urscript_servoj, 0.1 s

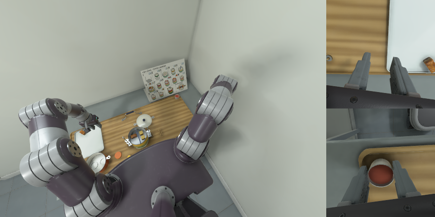R joints 61 39 55 86 -18 1 -47, 203 -445 34, -1 0 -100, -9 100 0, 43. L joints 8 43 32 72 1 32 -21, 500 251 135, -1 -1 -100, 21 98 -1, 36. Torso joints 825. Base. Camera 4 -32 887, 47 -24 -85, -45 -89 0
servoj([1.0602, 0.6762, 0.9569, 1.4976, -0.3223, 0.0151, -0.8276]) # right
rq_move(139) # right
servoj([0.1467, 0.7569, 0.5647, 1.2598, 0.0130, 0.5660, -0.3673]) # left
rq_move(157) # left
set_torso([0.825])
set_base([0.000, 0.000, 0.0000])

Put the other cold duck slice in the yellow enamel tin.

servoj([1.0599, 0.6745, 0.9591, 1.4961, -0.3224, 0.0162, -0.8271]) # right
rq_move(148) # right
servoj([0.2486, 0.9244, 0.4673, 1.0789, 0.0002, 0.6717, -0.1354]) # left
set_base([0.000, 0.000, -0.0003])
